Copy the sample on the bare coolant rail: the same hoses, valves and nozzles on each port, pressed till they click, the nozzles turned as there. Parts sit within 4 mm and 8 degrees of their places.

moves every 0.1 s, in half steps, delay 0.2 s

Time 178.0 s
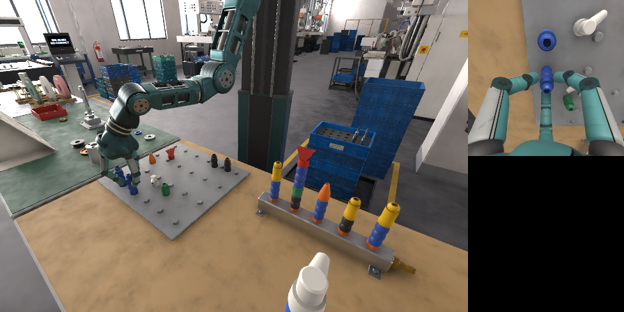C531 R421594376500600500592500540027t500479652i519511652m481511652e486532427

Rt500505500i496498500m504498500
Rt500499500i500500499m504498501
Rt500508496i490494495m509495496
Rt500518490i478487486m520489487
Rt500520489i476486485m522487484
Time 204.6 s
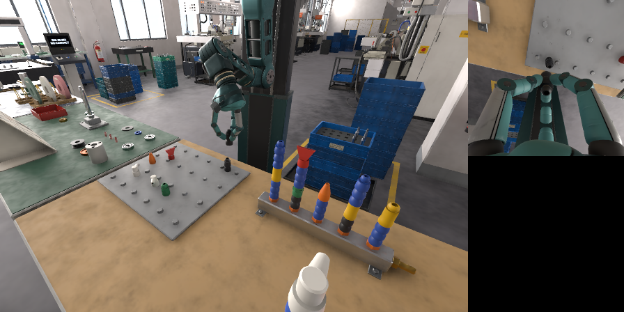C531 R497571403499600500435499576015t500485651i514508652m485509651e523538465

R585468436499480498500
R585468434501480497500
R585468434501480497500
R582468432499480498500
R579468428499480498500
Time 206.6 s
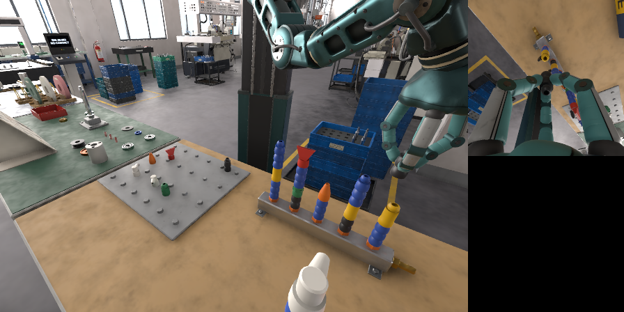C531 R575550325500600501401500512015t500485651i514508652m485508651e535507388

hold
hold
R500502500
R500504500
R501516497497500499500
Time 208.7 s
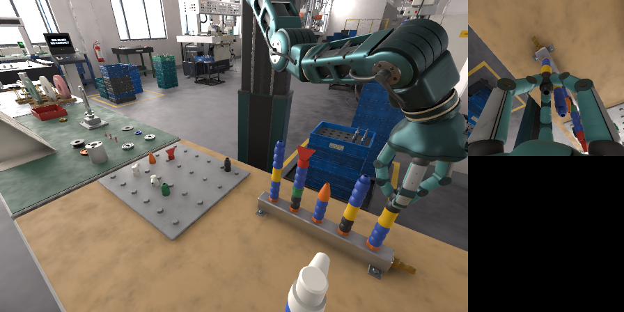C531 R575564324502600496401503512015t500485651i514508652m486508651e534510390

hold
hold
R502500499
hold
hold
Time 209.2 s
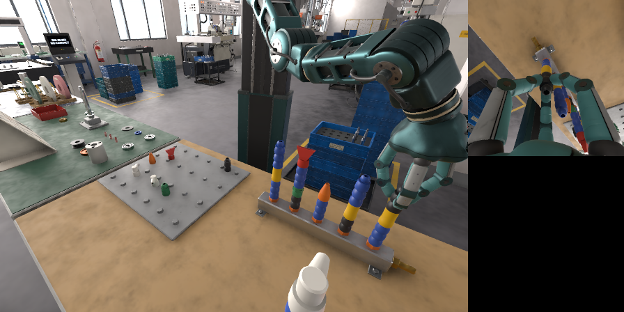C531 R575564324502600496401503512015t500485651i514508652m486508651e534510390

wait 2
Rt500517491i477487485m521489488
Rt500505498i493496497m507496497
Rt500499500i501500500m499500500
Rt500499500
Rt500499499i501501499m499501499
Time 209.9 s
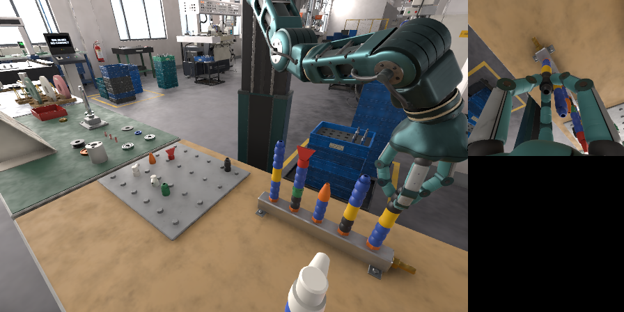C531 R576564324502600496401503512018t500483652i515509653m484509651e534510390

Rt500498499i501501499m499501499
Rt500494500i506503500m495503501
Rt500493500m493504501
Rt500495501m495503502
Rm499501501
R498494501
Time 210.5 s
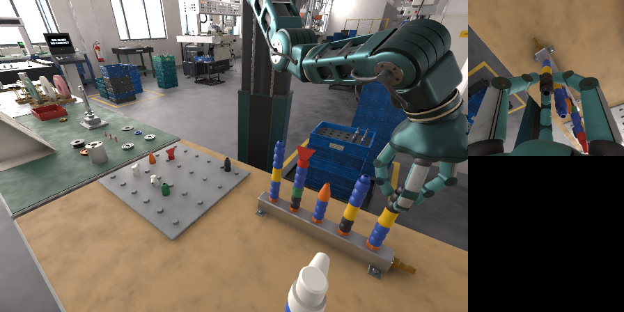C531 R576564324502600496401503512032t500476652i521512652m478512652e534510390

R497476502501500502500
R489456502
R469436504501504502500
R441434509503510501500
R414458513502514499500
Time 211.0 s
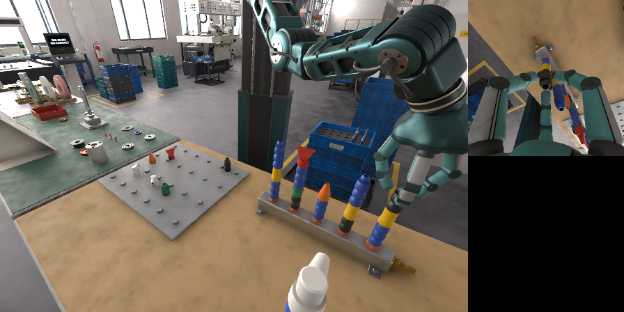C531 R575559324502600496401502512034t500475652i522513652m478513652e534510390

R398484514502516499500
R393504518503516501500
R393514518503516501500t500496500i503502500m497502500
R396522518501516502500m496502500
R397526520501516502500
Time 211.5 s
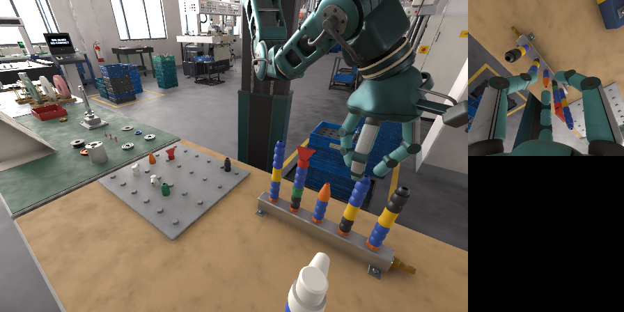C531 R550550328502600497403503525034t500475652i522513652m478513652e520519396

R398526522501514502500
R397526523503514501500
R398526524503516501500
R397526527501516502500
R400526530500516500500
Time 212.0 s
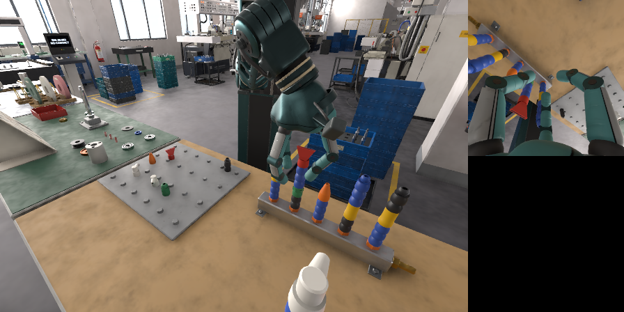C531 R522557334502600498408502539041t500471652i525514652m475515652e508525404

R402526534500516500500
R403526535501516502500
R402526538501516502500
R403526543501516502500
R406526543501516502500
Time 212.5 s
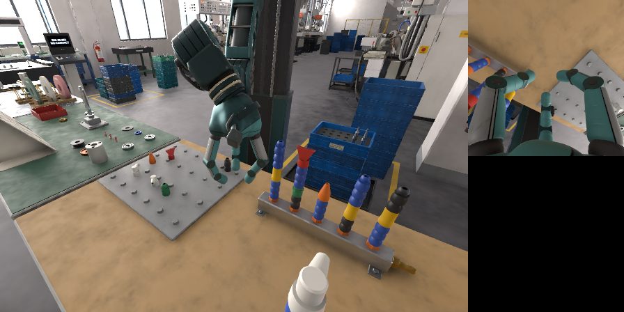C531 R498563341501600498414502551041t500471652i525514652m475515652e500529411

R406526548503516501500
R409526551503516501500
R410524552501516502500
R411526554501516502500
R413526557501516502500
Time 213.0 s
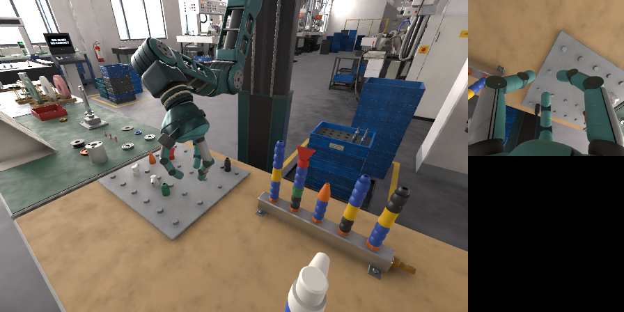C531 R470571355501600499423502564041t500471652i525514652m475515652e491531421

R414526559501516502500
R416526561501516502500
R415524564501516502500
R416524565501516502500
R419524566501516502500
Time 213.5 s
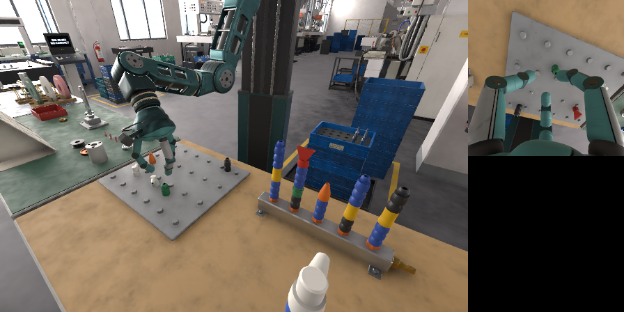C531 R447578371501600499434501575041t500471652i525514652m475515652e484531428

R420526567501516502500
R420524567501516502500
R421524569500516500500
R426524566500514500500
R440520554501512502500
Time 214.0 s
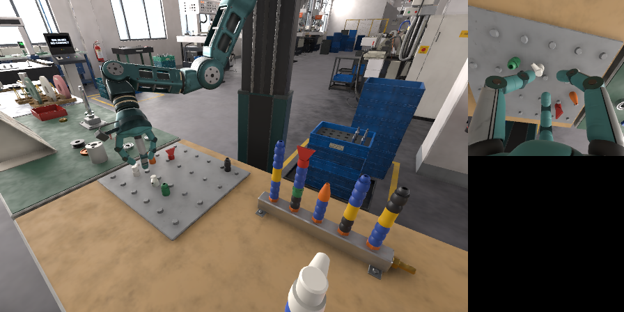C531 R427584387500600499444501583041t500471652i525514652m475515652e476529432

R458512538501510502500
R479506519
hold
hold
hold
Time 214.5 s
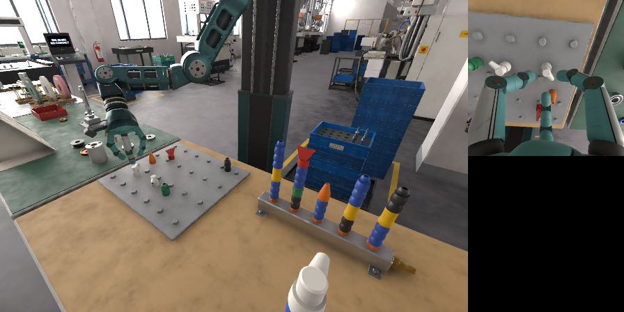C531 R413589400501600499453501588041t500471652i525514652m475515652e467525436

hold
R500518500
R500538500
R500546500
R500542500
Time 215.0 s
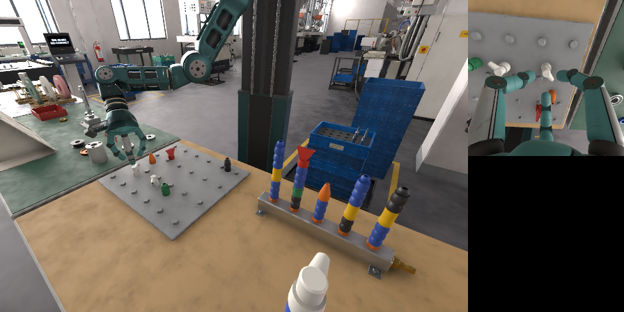C531 R414591400500600499453501588041t500471652i525514652m475515652e467525436

R500542500
R500540500
R500532500
R499520498
hold
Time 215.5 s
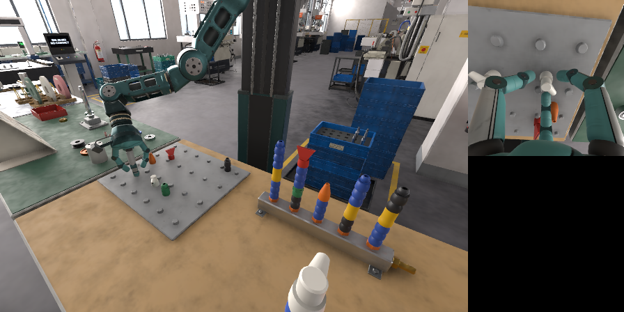C531 R414602400500600500453501588041t500471652i525514652m475515652e464523435

R502502499
Rt500503500i498499500m502499500
Rt500505500i496498500m504498500
Rt500505500
Rt500505500i496498500m504498500
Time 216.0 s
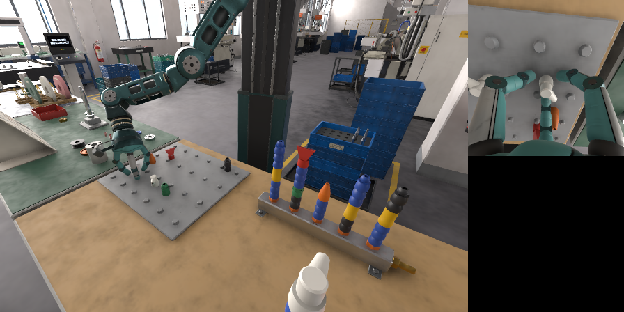C531 R414604400500600499453501588040t500472652i525514652m475514652e463522435

Rt500505500i496498500m504498500
Rt500505500i496498500m504498500
Rt500505500i496498500m504498500
Rt500505500i496498500m504498500
Rt500503500i496498500m504498500
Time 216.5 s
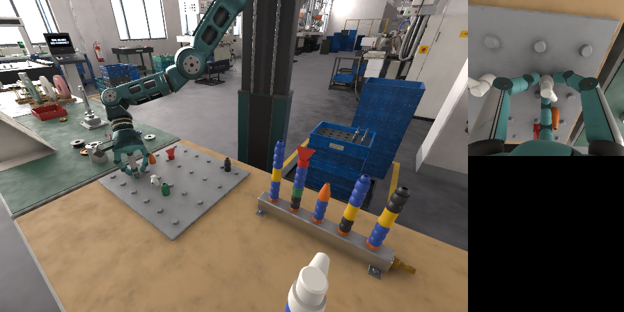C531 R414604400500600499453501588026t500480652i519511652m481511652e463522435

Rt500505498i494496497m506497497
Rt500515492i482489489m518490489
Rt500523486i471483479m528484480
Rt500525485i469482477m530483478
R500498500
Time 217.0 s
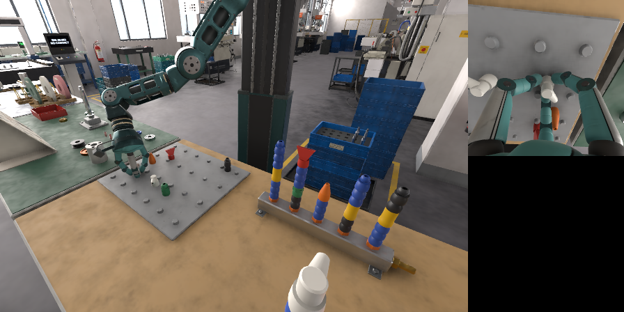C531 R414604400500600499453501588019t500484652i516509652m484509651e463522435

R503484501499494503500t500523486
R510470500497486509500
R528468498492466520500
R547472497488446532500
R557474497487436541500
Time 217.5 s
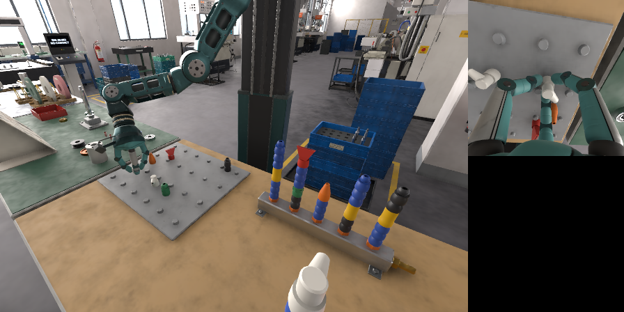C531 R416600399493600496442499582018t500485651i516509652m484509651e471527437

R558474496488434542500
R555476496492434542500
R554476494495432542500
R554476494500432542500
R557476495502434542500
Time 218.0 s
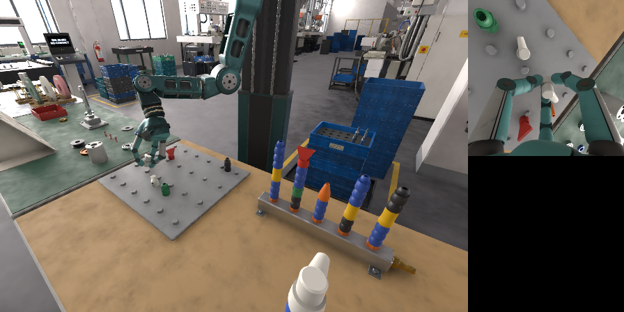C531 R428593398467591476412479542018t500485651i516509652m484509651e491536443

R559474494506434540500
R560472492512434538500
R559470491516434537500
R559470491519434535500
R558470489523434533500
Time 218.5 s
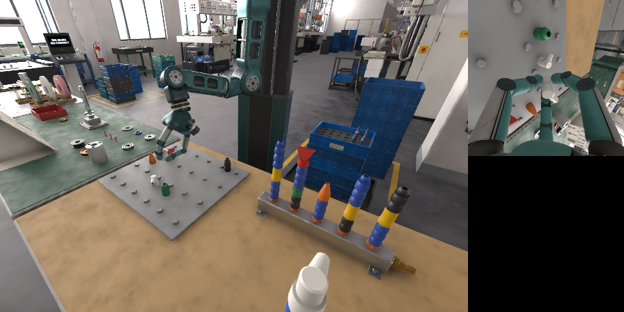C531 R444586396456578456418445484018t500485651i516509652m484509651e510539450

R559470486524432532500
R559470486524432532500
R557470485526434533500
R559470484524434535500i469482477m530484479
R558470482521434534500m530484479
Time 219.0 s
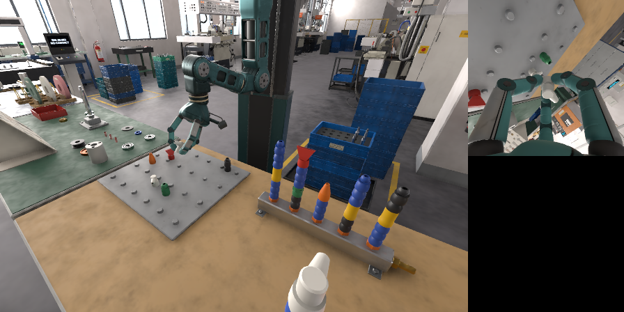C531 R461576392464576446471436428018t500485651i516509652m484509651e519539458

R556470483519434535500m530484479
R555470481518434536500i468482476m530484479
R557470480518434536500i468482476m530485479
R556470479515434536500i468483476m530485479
R555468477513434537500m530485479
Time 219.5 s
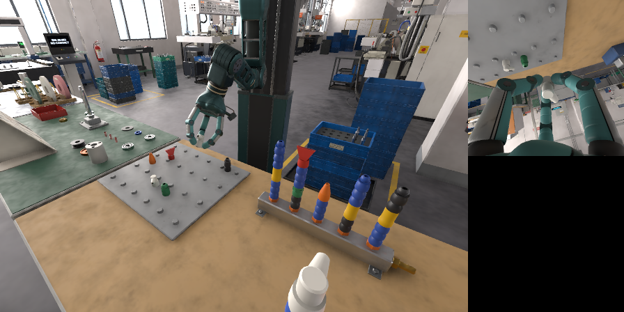C531 R475569387472576442533450420018t500485651i516509652m484509651e518538465

R555468477514434539500i468483476m530485479
R555470474513432540500t500522487i468483476m530485479
R555470474510432539500i468483476m530485479
R554470472509434538500i468483476m530485479
R553470471511434536500i468483476m530485479
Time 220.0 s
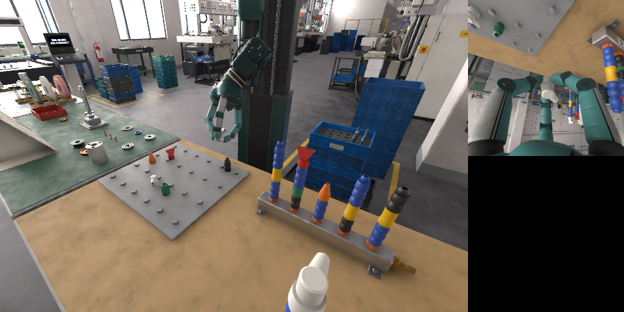C531 R492560380484577438590486459018t500485651i516509652m484509651e510537470

R553470471515432536500i468483476m530485479
R553470471519432535500i468483476m530485479
R550470470524434532500i468483476m530485479
R549472469528434530500i468483476m530485479
R548474467531434527500i468483476m530485479
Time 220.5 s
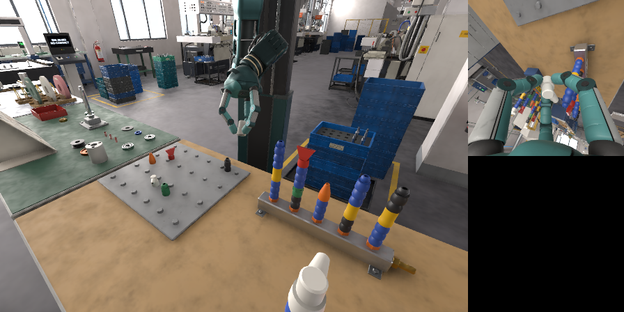C531 R506552373495583444596519520018t500485651i516509652m484509651e508538464

R546476468534434525500i468483476m530485479
R544478469538434520500i468483476m530485479
R543480470540432519500i468483476m530485479
R542484469540432516500i468483476m531486479
R540488470538436513500i468483476m531486479
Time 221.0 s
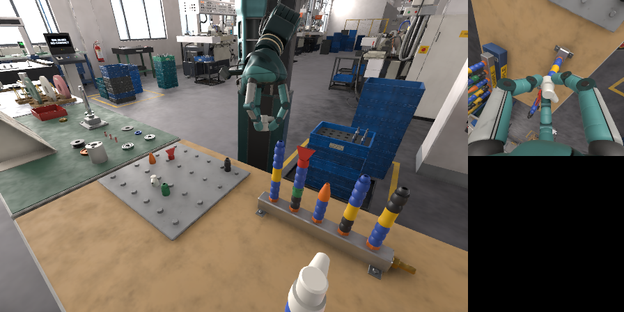C531 R518546366502595470566522572018t500485651i516509652m484509651e514539446

R532498476533448509500i468483476m531486479
R523508484523462506500i468483476m531486479
R513508494513480501500i468483475m531486479
Ri468483475m531486479
Ri468483476m531486479
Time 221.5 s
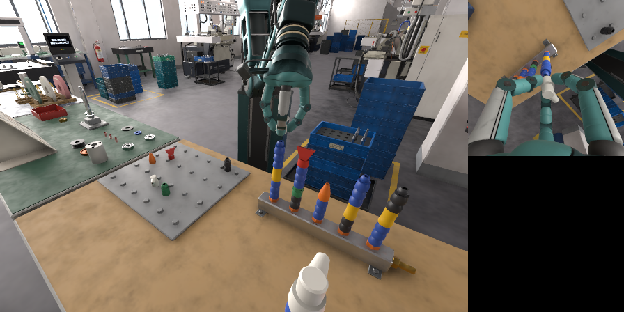C531 R527546360500600500522500597018t500485651i516509652m484509651e519535423

Ri468483476m531486479
R499504498i468483476m531486479
R499516496501500502500i468483476m531486479
R498526494501498502500i468483476m531486479
R501526497i468483476m531486479
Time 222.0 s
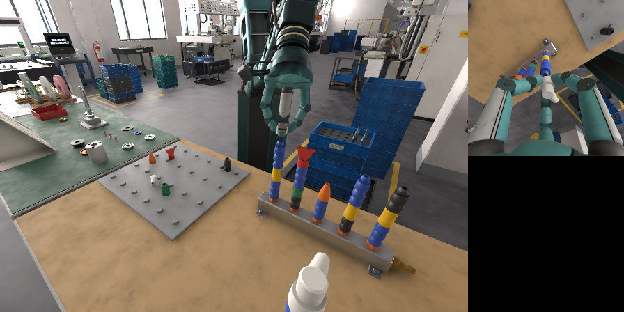C531 R527547360500600500522500597017t500485651i516509652m484509651e519535424

R500522500i468483476m531486479
R500518500498500501500i468483476m531486479
R500514500i468483476m531486479
R501514502i468483476m531486479
R499518503i468484476m531487479
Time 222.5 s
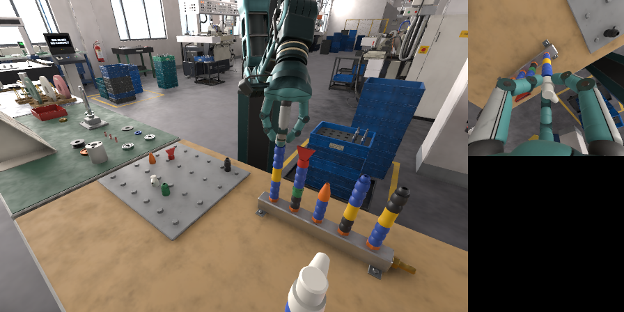C531 R527552360499600500521501598017t500485651i516509652m484509651e518536427

R499522503i468484476m531487479
R498522501i468484476m531487479
R498520501i468484477m531487480
Ri468484477m531487480
Rt501521488i468484477m531487480
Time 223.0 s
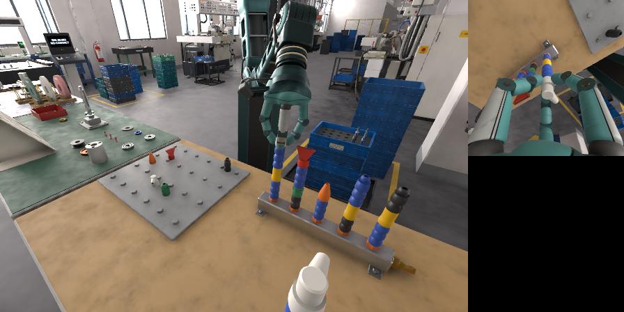C531 R527554360499600499521501598017t500486651i516509651m484509651e518536428

Ri468484477m531487480
R501502497500500500500i468484477m531487480
Ri468484477m531487480
Ri468484476m531487479
Ri468484477m531487479
Ri468484476m531487479
R500500500i468484476m531487479
